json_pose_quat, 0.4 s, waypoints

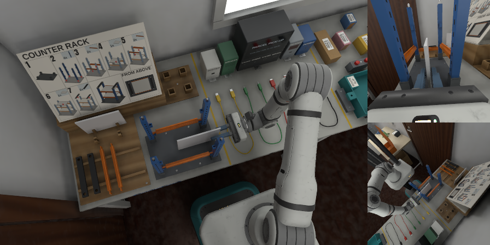R 438 38 878, 6 99 -11, 100 -6 0, 15. Camera 206 235 1894, 30 -10 -95, -35 -94 -1
{"arm": {"position": [0.438, 0.038, 0.878], "rotation": [0.457, -0.542, -0.508, -0.488], "gripper": 0.015}}

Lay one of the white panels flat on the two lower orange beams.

{"arm": {"position": [0.439, 0.038, 0.878], "rotation": [0.457, -0.543, -0.509, -0.488], "gripper": 0.002}}
